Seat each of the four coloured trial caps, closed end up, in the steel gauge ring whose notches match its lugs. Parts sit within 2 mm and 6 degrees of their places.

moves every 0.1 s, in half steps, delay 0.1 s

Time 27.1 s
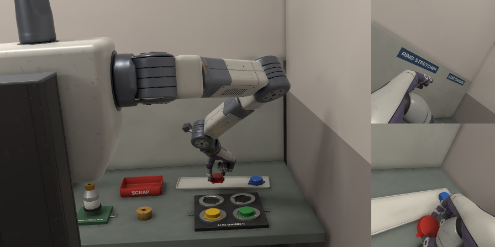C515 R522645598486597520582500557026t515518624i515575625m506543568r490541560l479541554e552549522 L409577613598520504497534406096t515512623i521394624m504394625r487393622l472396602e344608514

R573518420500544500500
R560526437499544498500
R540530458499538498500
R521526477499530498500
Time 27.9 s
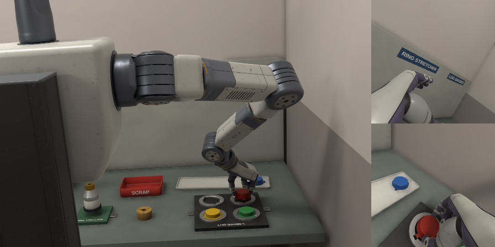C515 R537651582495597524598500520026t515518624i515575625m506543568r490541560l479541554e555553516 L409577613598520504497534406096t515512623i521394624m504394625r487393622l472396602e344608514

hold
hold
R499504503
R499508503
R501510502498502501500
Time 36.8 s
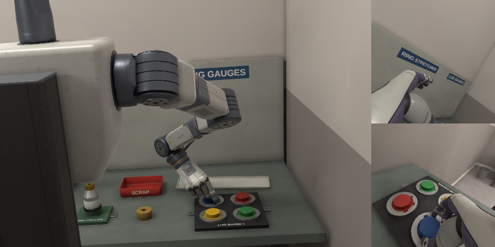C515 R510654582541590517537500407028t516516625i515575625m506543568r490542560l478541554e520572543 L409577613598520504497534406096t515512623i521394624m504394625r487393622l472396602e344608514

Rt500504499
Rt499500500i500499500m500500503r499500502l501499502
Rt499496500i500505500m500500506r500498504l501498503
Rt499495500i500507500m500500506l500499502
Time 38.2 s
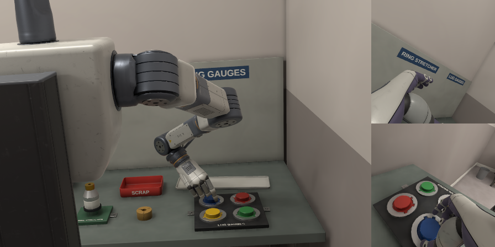C515 R510650582541590517537500407037t515511625i515583625m506543574r490540566l478539560e523567543 L409577613598520504497534406096t515512623i521394624m504394625r487393622l472396602e344608514

R569420496499450498500
R581420496499444498500
R577426495500446500500
R565438497498450501500
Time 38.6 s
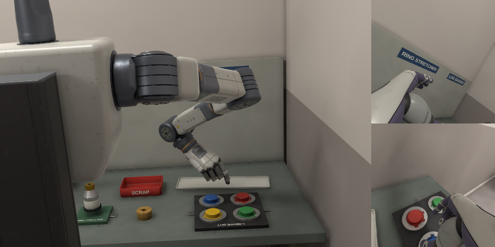C515 R523635582534589529564500423037t515511625i515583625m506543574r490540566l478539560e539553536 L409577613598520504497534406096t515512623i521394624m504394625r487393622l472396602e344608514

R546456498497456499500
R525476499499466498500
R510490498500478500500
hold
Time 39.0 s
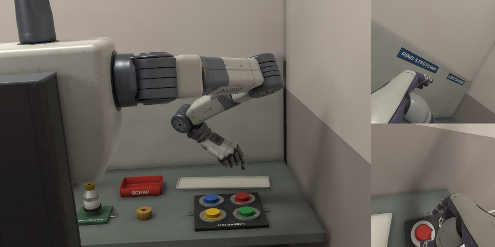C515 R530627582526590536581499442037t515511625i515583625m506543574r490540566l478539560e546548530 L409577613598520504497534406096t515512623i521394624m504394625r487393622l472396602e344608514

hold
hold
hold
hold
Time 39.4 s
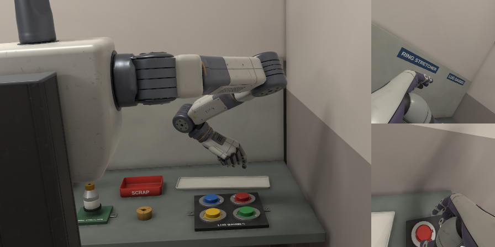C515 R530627582524590537584500445037t515511625i515583625m506543574r490540566l478539560e547547529 L409577613598520504497534406096t515512623i521394624m504394625r487393622l472396602e344608514

hold
hold
hold
hold
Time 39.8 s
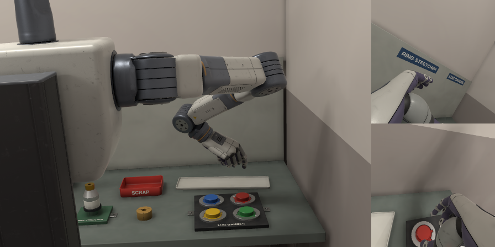C515 R530627582524590537584500445037t515511625i515583625m506543574r490540566l478539560e547547529 L409577613598520504497534406096t515512623i521394624m504394625r487393622l472396602e344608514

hold
hold
hold
hold
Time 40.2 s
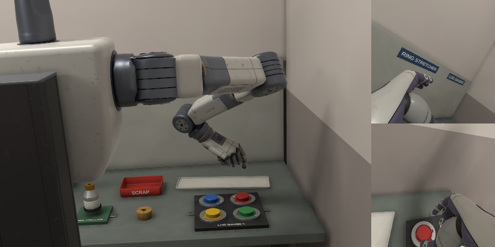C515 R530627582524590537584500445037t515511625i515583625m506543574r490540566l478539560e547547529 L409577613598520504497534406096t515512623i521394624m504394625r487393622l472396602e344608514

done
